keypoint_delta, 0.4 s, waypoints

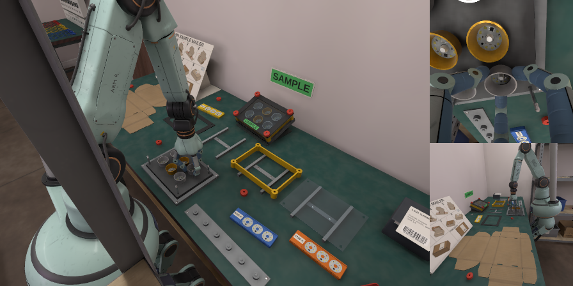R -106 648 618, 5 100 -8, 100 -5 -3, 34, tips 0 -26 146, 21 12 146, -22 12 146. Base. Camera 694, -2 65 76, 100 4 0

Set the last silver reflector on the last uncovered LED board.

R500504500514500499486501500t500501499i500499500m501499499 B500500500
